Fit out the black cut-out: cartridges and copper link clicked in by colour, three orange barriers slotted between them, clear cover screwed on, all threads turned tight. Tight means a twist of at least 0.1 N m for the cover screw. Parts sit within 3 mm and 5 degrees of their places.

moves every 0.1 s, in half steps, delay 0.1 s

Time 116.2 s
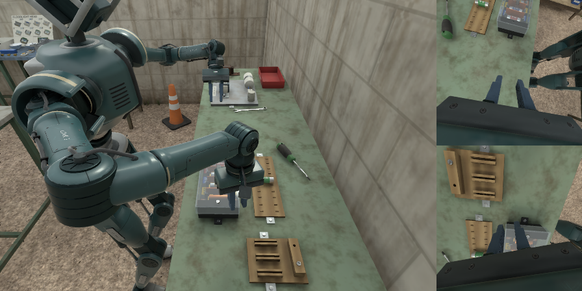C538 R514636348500600499407500463022e454568304 L496625478499582443400500503030e436599549

R569500441500398500500
R567502442500398500500
R569500443500398500500
R569500443500398500500
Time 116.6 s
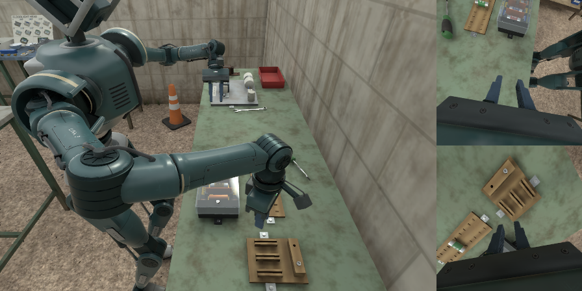C538 R528636336500600500454500411022e459569308 L496625478499582443400500503030e436599549

R569500443498398499500
R566506444499400497500
R563510447501402498500
R550530459500414500500
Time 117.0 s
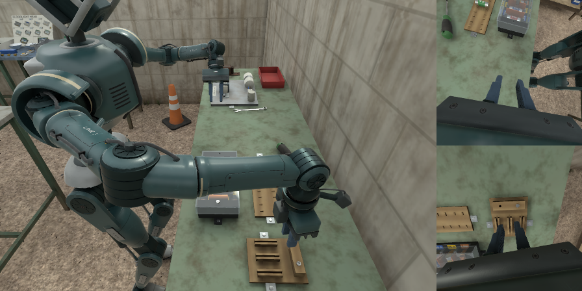C538 R542636324501600499523499403022e466572315 L496625478499582443400500503030e436599549

R533548474498428499500
R515552489498456499500
R506540496
R501522498
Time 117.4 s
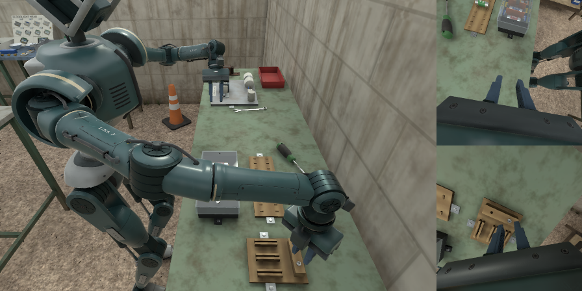C538 R547645319500600499561499421022e473578324 L496625478499582443400500503030e436599549

hold
R500502500
hold
R500500500
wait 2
R500516500
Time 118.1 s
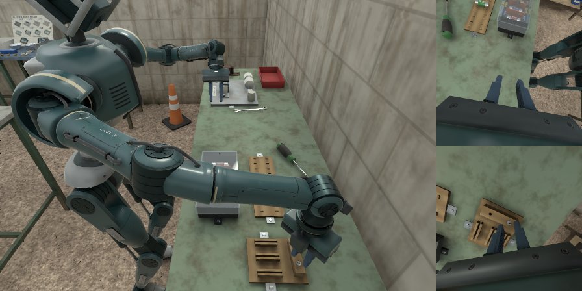C538 R547647319501600499561499421022e473580324 L496625478499582443400500503030e436599549

R498530499502500501500
R498532499
R500522500501500498478
R502512501501500498500
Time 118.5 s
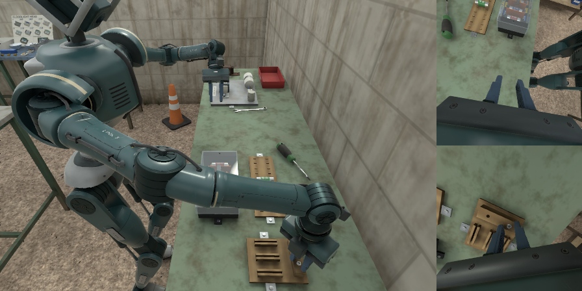C538 R547652319500600500561500421022e473582325 L496625478499582443400500503030e436599549

R500504500
hold
hold
hold
R500490500
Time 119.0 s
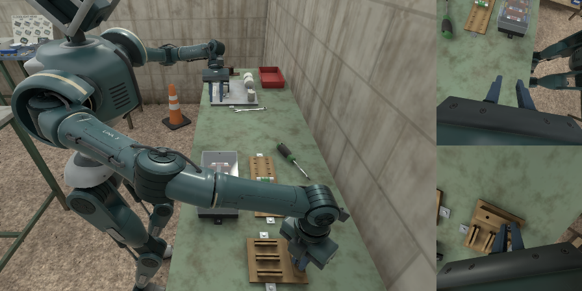C538 R547653319501600500561499421009e473583325 L496625478499582443400500503030e436599549

R500474500500496500500
R500448500500476500500
R499428504500454500500
R489422524500432500500
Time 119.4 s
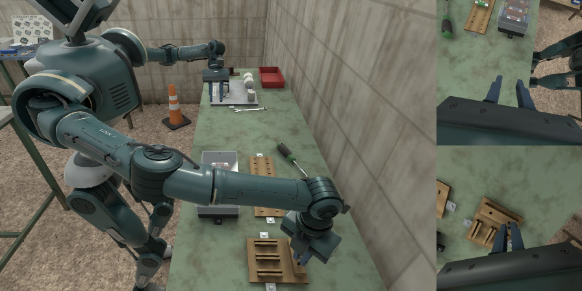C538 R547646319501600500570499428009e473580324 L496625478499582443400500503030e436599549

R477430549500416500500e476454467
R464456574499410502500e475462469
R455484590499408502500
R452500599499408502500
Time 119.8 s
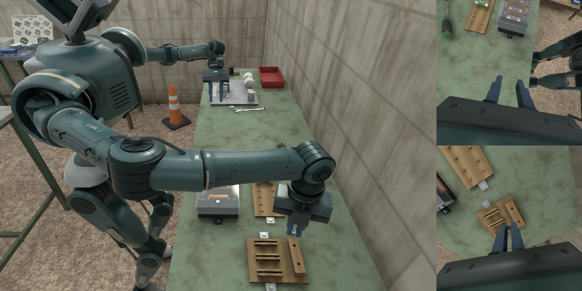C538 R542634330501600500598499479009e469572318 L496625478499582443400500503030e436599549

R454500600500408500500
R451500601502408501500
R452500599502410501500
R453500602499408502500
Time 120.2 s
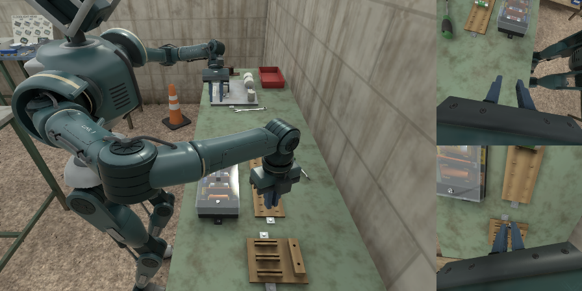C538 R532634351502600500590499544009e466570315 L496625478499582443400500503030e436599549

R454500600499410502500
R452500599499408502500
R452500599502408501500e523494530
R452500599500408500500
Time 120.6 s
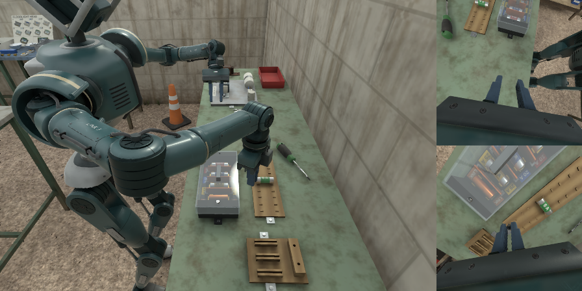C538 R522634371501600499544500590009e469570318 L496625478499582443400500503030e436599549

R451500601500408500500
R452500599499410502500
R454500600501408503500
R454500598500408500500
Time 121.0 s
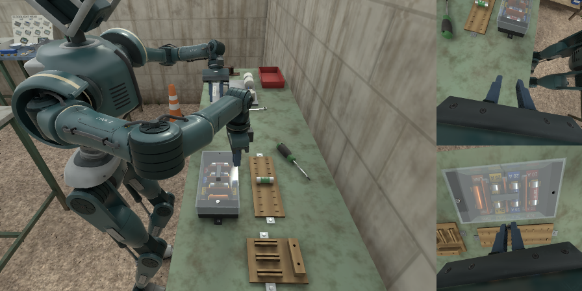C538 R513634392501600499480501598009e474570327 L496625478499582443400500503030e436599549

R454502598500410500500
R457506593500422500500e528498568
R461512581502438501500
R474522552502466501500
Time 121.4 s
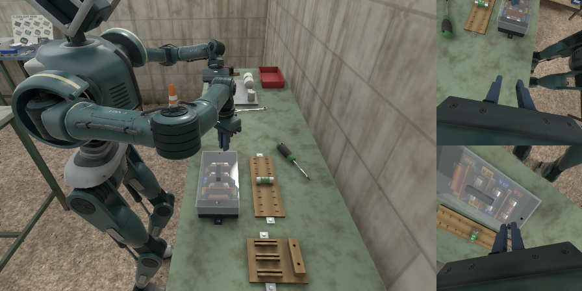C538 R503635412501600499428501570009e481570340 L496625478499582443400500503030e436599549

R489528524500488500500
R498520506
R500508500
hold
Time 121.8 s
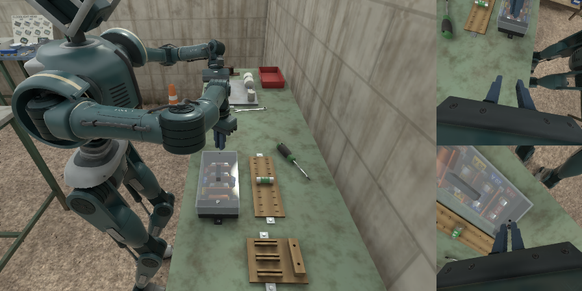C538 R501639417501600500421501562009e483572346 L496625478499582443400500503030e436599549

hold
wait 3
R497506501
R497512503
R497518503
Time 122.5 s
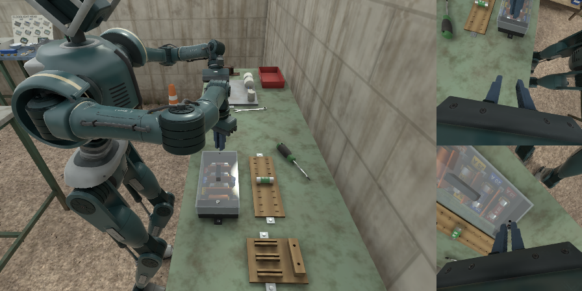C538 R501640417501600500422501562009e483572346 L496625478499582443400500503030e436599549

R499518502
R500518500
R501516498
hold
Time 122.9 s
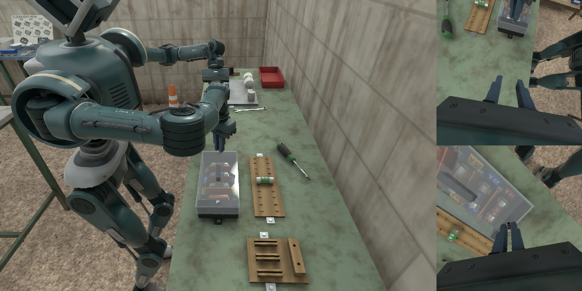C538 R501642417501600500422501562009e483574346 L496624478499582443400500503030e436599549

hold
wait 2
R501510498
R501504498
R499500497
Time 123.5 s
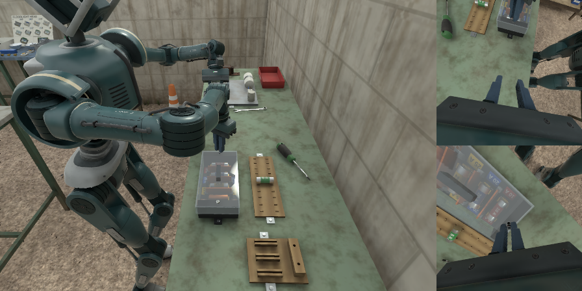C538 R501642417501600500422501562009e483574346 L496625478499582443400500503030e436599549

R499498497
R499502497
R501508498
R500512500
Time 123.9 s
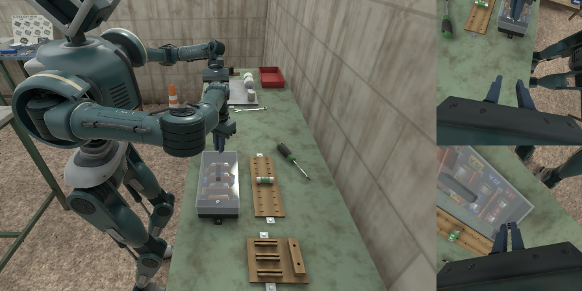C538 R500642417501600500422501562009e483574346 L496625478499582443400500503030e436599549

R502510501
R500506500
hold
hold
R500502500502548501500
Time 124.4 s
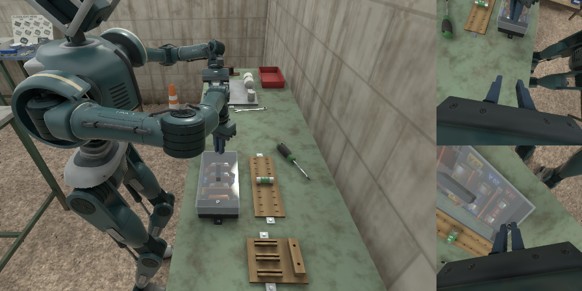C538 R500644417501600500422501562010e483575346 L496625478499582443400500503030e436599549

R500502500502594501500
R500502500500618500500
R500502500500620500500
R500502500500620500500
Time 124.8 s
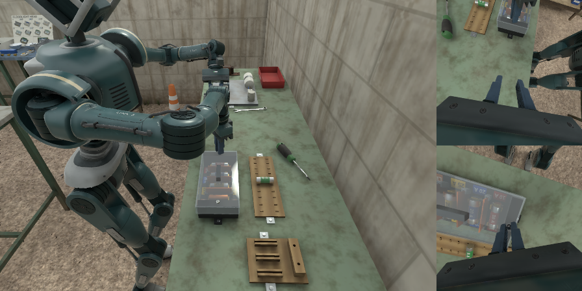C538 R500644417501600500464501593010e483575346 L496625478499582443400500503030e436599549

R500502500500620500500e500500500
R500502500500622500500
R500502500500620500500
R500502500500622500500
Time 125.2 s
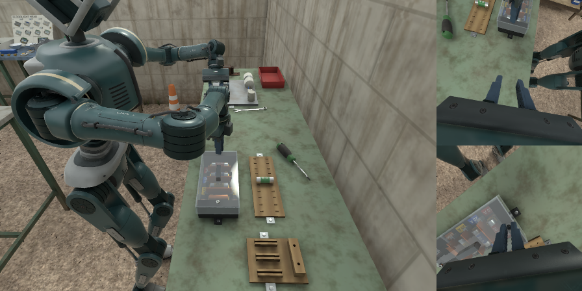C538 R500644417501600500547500588010e483576346 L496624478499582443400500503030e436599549

R500502500500622500500
R500502500500620500500e500500500
R500502500500620500500
R501502498500620500500
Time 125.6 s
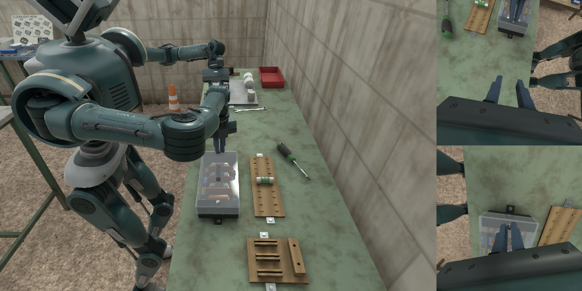C538 R501644417501600500598499522010e483577346 L496625478499582443400500503030e436599549

R501502498499620497500
R501502498498622499500
R501502498500620500500
R501502498500620500500e500500500
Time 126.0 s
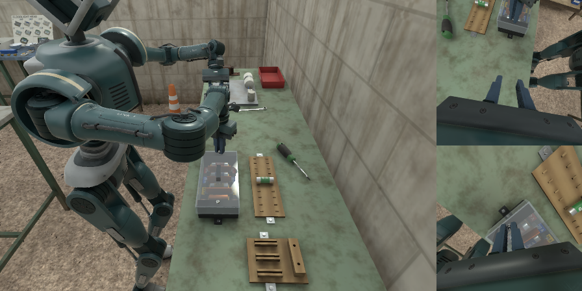C538 R501644417501600499580499441010e483577346 L496625478499582443400500503030e436599549

R501502498500620500500
R501502498500622500500
R501502498500620500500
R500500500500620500500
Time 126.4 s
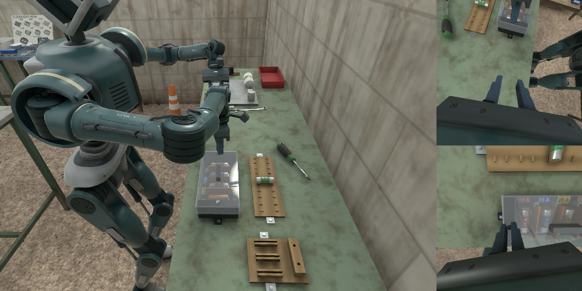C538 R501644417501600500508500400010e483578346 L496625478499582443400500503030e436599549

R500500500500622500500
R500500500500620500500
R498500499500620500500e500500500
R498500499500620500500
